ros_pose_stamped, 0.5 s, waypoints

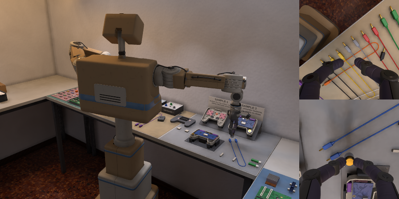R 255 -584 86, 1 -1 -100, -97 23 -1, 11, tips 0 -13 146, 0 15 147. L 316 315 142, 0 0 -100, 75 66 0, 18, tips 0 18 146, 0 -17 146. Base. Camera -1163 -710 793, 85 39 -35, 42 -91 0
right_pose: {position: {x: 0.2554, y: -0.5844, z: 0.0861}, orientation: {x: -0.621, y: 0.784, z: -0.006, w: 0.001}}
right_gripper: {position: 0.0112}
right_thumb: {thumb_x: 0.0000, thumb_y: -0.0132, thumb_z: 0.1459}
right_index: {index_x: 0.0000, index_y: 0.0146, index_z: 0.1473}
left_pose: {position: {x: 0.3156, y: 0.3152, z: 0.1418}, orientation: {x: 0.414, y: 0.910, z: 0.001, w: 0.001}}
left_gripper: {position: 0.0183}
left_thumb: {thumb_x: 0.0000, thumb_y: 0.0176, thumb_z: 0.1462}
left_index: {index_x: 0.0000, index_y: -0.0174, index_z: 0.1463}
base: {forward: 0.0000, left: 0.0000, turn_left: 0.000}

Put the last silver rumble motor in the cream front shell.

right_pose: {position: {x: 0.1952, y: -0.4885, z: 0.0848}, orientation: {x: -0.617, y: 0.787, z: -0.001, w: -0.001}}
right_gripper: {position: 0.0000}
right_thumb: {thumb_x: 0.0000, thumb_y: -0.0100, thumb_z: 0.1447}
right_index: {index_x: 0.0000, index_y: 0.0100, index_z: 0.1453}
left_pose: {position: {x: 0.3162, y: 0.3152, z: 0.1416}, orientation: {x: 0.414, y: 0.910, z: 0.001, w: 0.001}}
left_gripper: {position: 0.0182}
left_thumb: {thumb_x: 0.0000, thumb_y: 0.0174, thumb_z: 0.1461}
left_index: {index_x: 0.0000, index_y: -0.0168, index_z: 0.1462}
base: {forward: 0.0000, left: 0.0001, turn_left: 0.000}
